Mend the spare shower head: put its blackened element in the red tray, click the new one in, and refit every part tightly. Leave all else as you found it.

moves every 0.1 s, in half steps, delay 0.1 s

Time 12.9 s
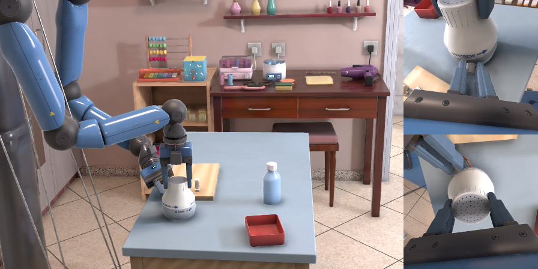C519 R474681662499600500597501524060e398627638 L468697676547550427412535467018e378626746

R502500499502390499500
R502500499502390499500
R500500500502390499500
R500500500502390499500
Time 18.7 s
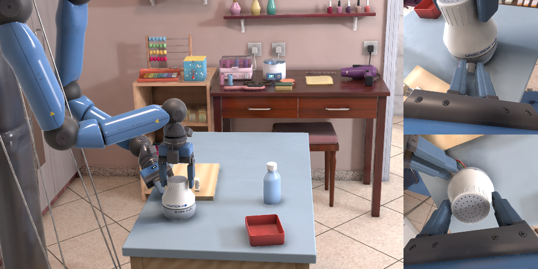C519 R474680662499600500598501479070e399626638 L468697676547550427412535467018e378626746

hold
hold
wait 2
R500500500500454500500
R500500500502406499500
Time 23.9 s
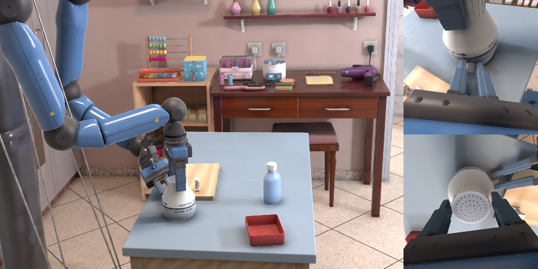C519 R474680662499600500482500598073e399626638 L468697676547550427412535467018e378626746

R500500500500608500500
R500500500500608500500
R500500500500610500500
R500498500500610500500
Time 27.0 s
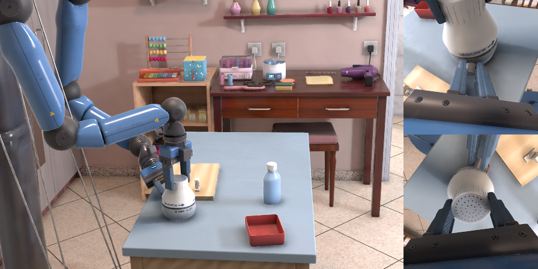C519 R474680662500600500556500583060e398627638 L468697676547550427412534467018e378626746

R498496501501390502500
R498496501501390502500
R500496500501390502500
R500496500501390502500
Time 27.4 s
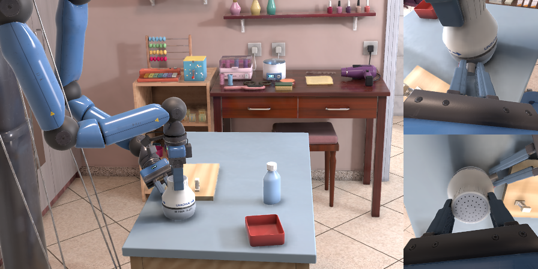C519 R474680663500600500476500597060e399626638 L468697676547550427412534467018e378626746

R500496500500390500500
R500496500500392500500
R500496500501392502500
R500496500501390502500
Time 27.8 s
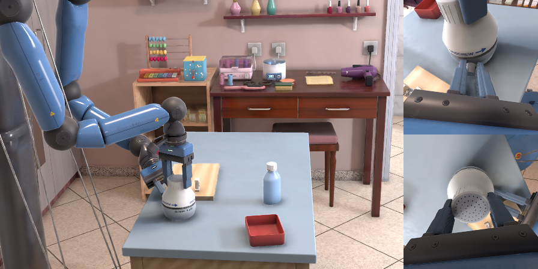C519 R474680663500600500412500547060e398627638 L468697676547550427412534467018e378626746

R500496500500390500500
R500496500500390500500
R500496500500390500500
R500498500502390499500
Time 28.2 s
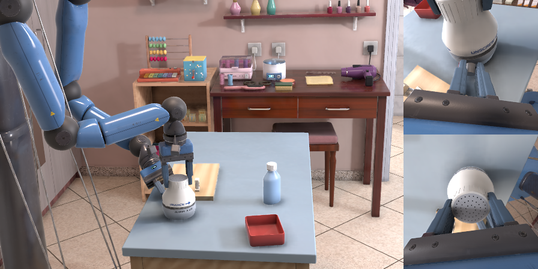C519 R474679663500600500410500457060e399626638 L468697676547550427412535467018e378626746

R497500500500390500500
R497500500500392500500
R500498500500392500500
R500498500500398500500
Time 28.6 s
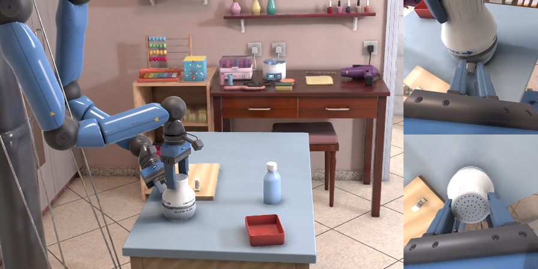C519 R474679663500600500461500408060e398627638 L468697676547550427412535467018e378626746

R500492500500436500500
R500486500500478500500
R500488500
hold
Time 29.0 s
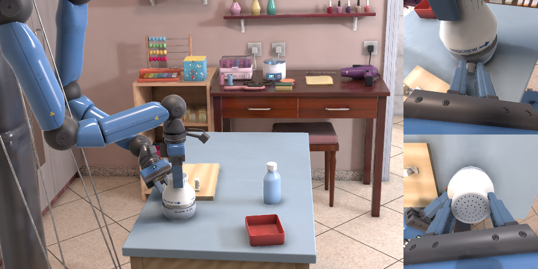C519 R474677663500600500510500400060e399626638 L468697676547550427412535467018e378626746

hold
hold
hold
R500462500
R504428499
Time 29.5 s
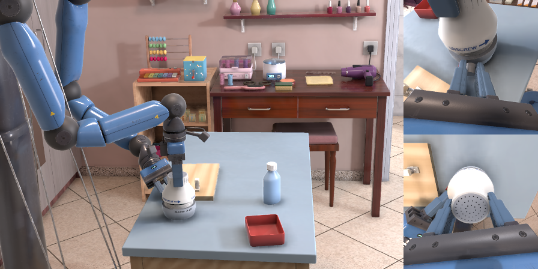C519 R474676663500600500510500400060e399626638 L468697676547550427412535467018e378626746

R531428494500508500500
R560448488502516499500
R584472484500522500500
R595494481498526501500
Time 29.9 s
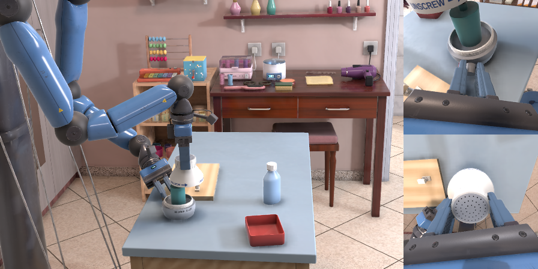C519 R486662660500600500499500400060e411622640 L468697676547550427412535467018e378626746

R595512481500524500500
R588530482500522500500
R561558487500516500500
R533584494499510498500
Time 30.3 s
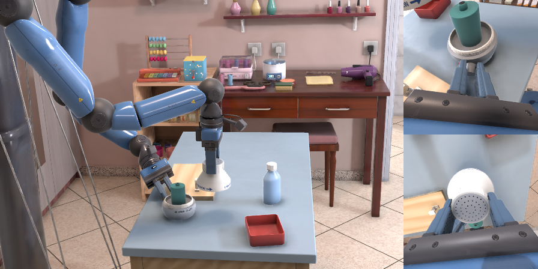C519 R504669656499600500483500401060e426614641 L468697676547550427412535467018e378626746

R512596498
R502592499
R497574500
R496550501
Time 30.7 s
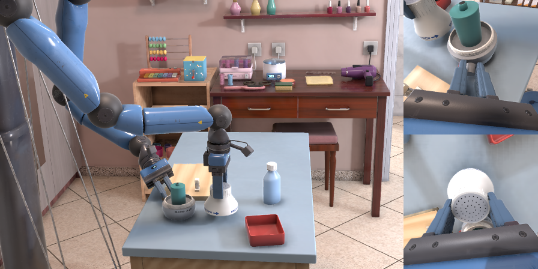C519 R506687656499600499481499402060e429613641 L468697676547550427412535467018e378626746

R498524501502500499500
R498508501
hold
hold
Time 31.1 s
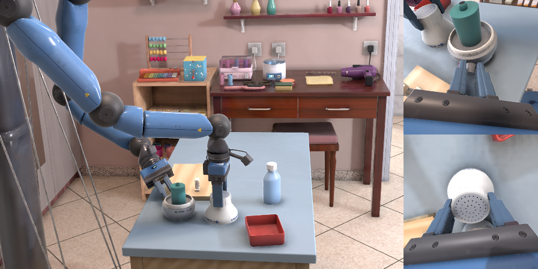C519 R505691656500600500481500402060e430612641 L468697676547550427412535467018e378626746

hold
hold
R500500500500500500517
hold
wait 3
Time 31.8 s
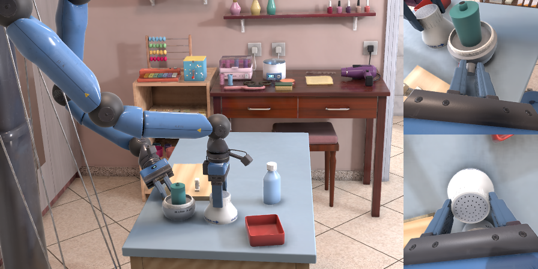C519 R505691656500600500481500402077e430612641 L468697676547550427412535467018e378626746

hold
R500482500
R500450500
R494432502500516500486
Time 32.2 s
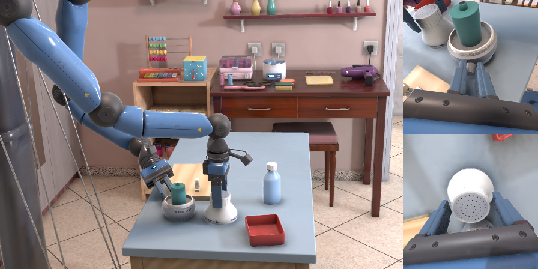C519 R505688656500600500481500402077e428613641 L468697676547550427412535467018e378626746

R480434503500544500500
R471448505500568500500
R465470507498582501500
R462488507500588503500
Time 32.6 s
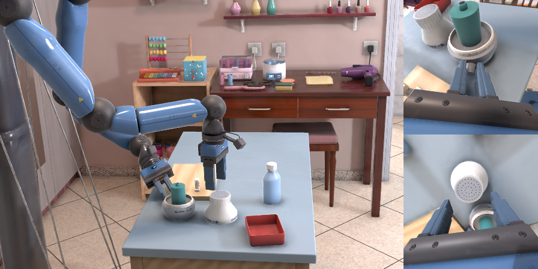C519 R501675657501600500446501416063e422617640 L468697676547550427412535467018e378626746

R462496507501588502500
R462500507500588500500
R462500507498588501500
R462500507498588501500
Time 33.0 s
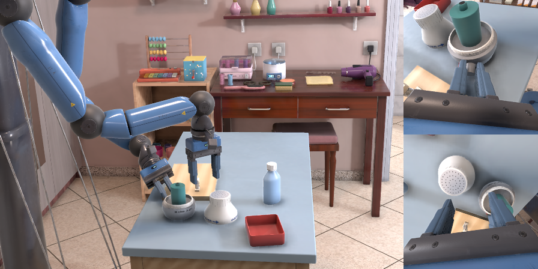C519 R493675659500600500405500468063e414621640 L468697676547550427412535467018e378626746

R462500507500588500500
R462500507500588500500
R465500507501590502500
R465500507501590502500
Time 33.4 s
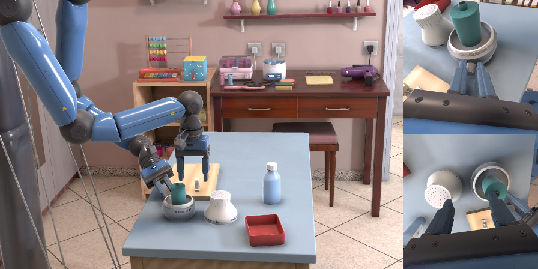C519 R485675660500600500403500526063e409623639 L468697676547550427412535467018e378626746

R462502507500588500500
R464508506500586500500
R465516507500582500500
R474528506500560500500
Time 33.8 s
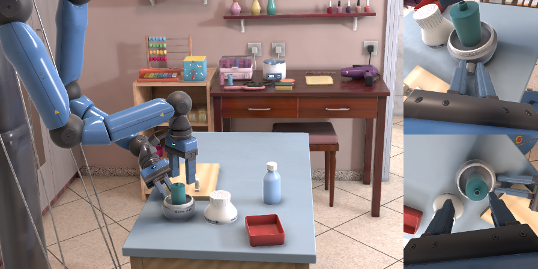C519 R477675662500600500441500580063e401626638 L468697676547550427412535467018e378626746

R488542502500528500500
R497544500
R500536500
R500522500500500500467
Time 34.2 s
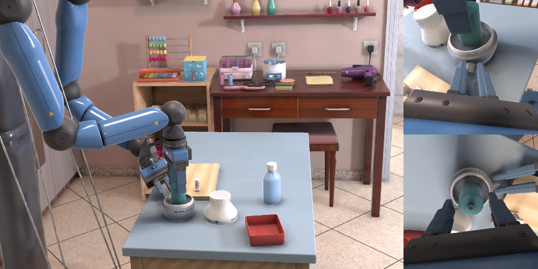C519 R474684662500600500465500594063e398627638 L468697676547550427412535467018e378626746

R500508500
hold
hold
hold
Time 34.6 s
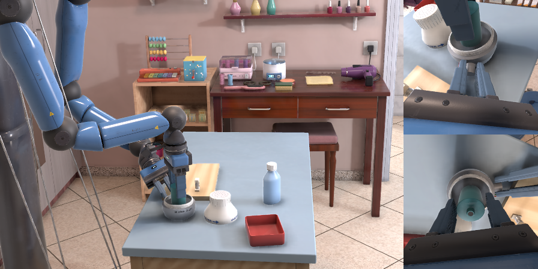C519 R474686662500600500465500594044e398627638 L468697676547550427412535467018e378626746

hold
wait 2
R500492500
R500482500
R500472500
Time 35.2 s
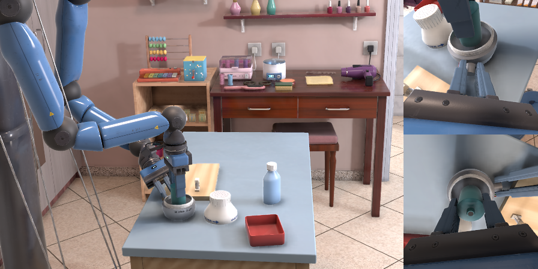C519 R474685662500600500465500594043e398627638 L468697676547550427412535467018e378626746

R500462500
R500440500
R496430495
R478444469
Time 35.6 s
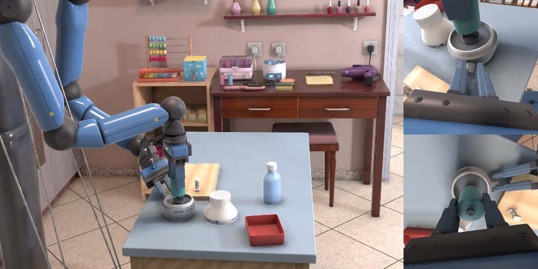C519 R474677662500600500465500594043e398627638 L468697676547550427412535467018e378626746

R456468438 L500500500500500500510
R441490419 L500500500500500500505
R440510418
R453546438
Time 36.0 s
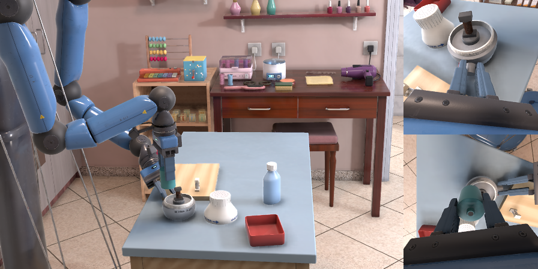C519 R466669651500600500465500594043e390628634 L468697676547550427412534467018e378626746

R470580462
R488596484
R498596497 L501500502
R500578500
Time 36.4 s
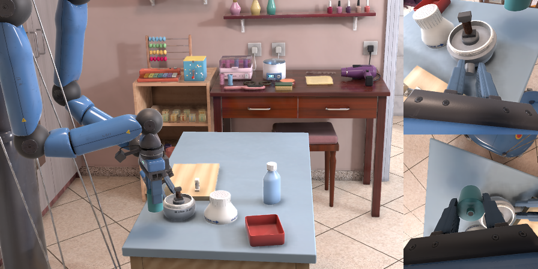C519 R459686641500600500465500594043e380629631 L468698676547550427412534467023e378626746

R500554500
R500526500
hold
hold
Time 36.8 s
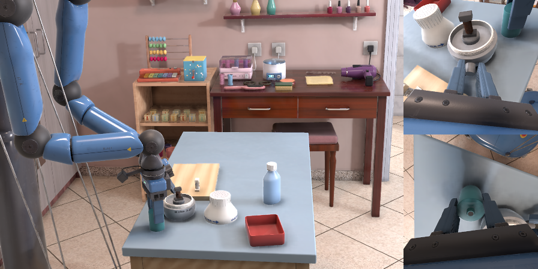C519 R459696641500600500465500594043e380629631 L468698676547550427412534467023e378626746

hold
R500500500500500500516
hold
hold
hold
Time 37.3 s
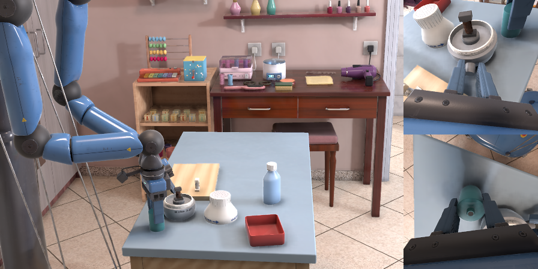C519 R459696641500600500465500594048e380629631 L468698676547550427412534467023e378626746

hold
hold
R500494500
R500464500
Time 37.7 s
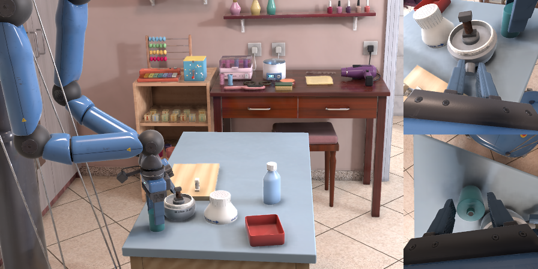C519 R459696641500600500465500594059e380629631 L468698676547550427412534467023e378626746

R502432503500500500477
R512416516
R523416533 L500500500500500500477
R542442559 L500500500
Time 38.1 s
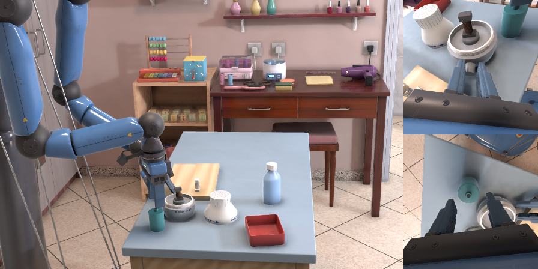C519 R461679645501600500465500594041e383629632 L468698676547550427412534467023e378626746

R555478579
R556504581500498503500
R548520567
R527534537
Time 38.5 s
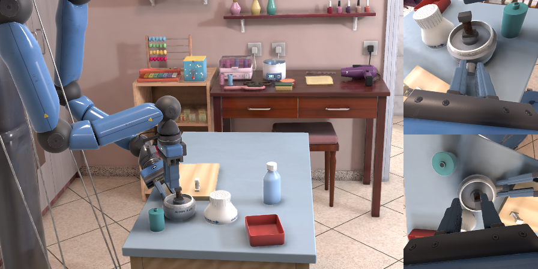C519 R473679661499600499464500593036e397627637 L468697676547550427412534467018e378626746

R509540511502500499500
R499536498
R499526498
R500514500
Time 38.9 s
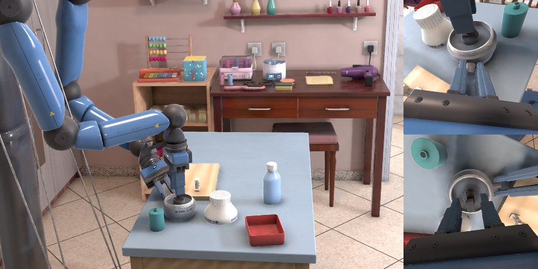C519 R474686663499600500464500593036e398627638 L468697676547550427412535467018e378626746

hold
hold
R499500498500500500464
hold
